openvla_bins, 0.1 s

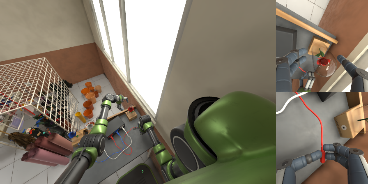R 17 349 915, -21 27 94, -11 -96 26, 2, tips 0 -8 123, 12 10 130, -12 12 130. L -137 134 934, 28 57 77, 58 -74 34, 80, tips 0 49 145, 12 -48 146, -12 -48 146. Base. Camera 1761, 0 -70 -72

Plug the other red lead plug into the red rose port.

126 121 124 130 108 104 0 128 128 128 128 128 128 128 128 128 128 128 129 128 128 128 162 128 128 128 128 128 128 128 128 128 128 128 128
